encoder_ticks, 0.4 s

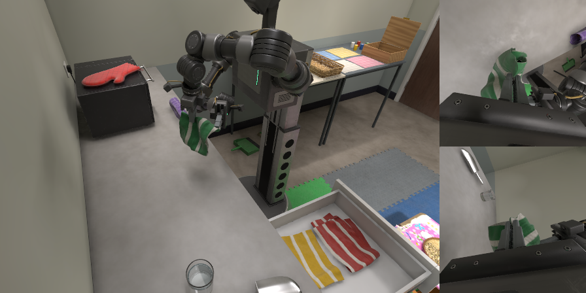R joints 46 -5 -87 115 35 -51 -69, 415 241 1156, 58 82 0, 0 0 100, 4. L joints 130 31 -115 106 -69 34 -54, 501 204 1200, -1 -14 -99, -65 -76 11, 5. Torso joints 806. Camera 772 1011 1739, -34 -70 -63, -90 43 0
2566,1994,1057,3357,2445,1473,1267,4,3523,2398,739,3259,1265,2433,1435,5,806

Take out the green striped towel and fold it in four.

2565,1995,1057,3358,2447,1473,1265,0,3523,2398,739,3259,1265,2434,1433,3,806
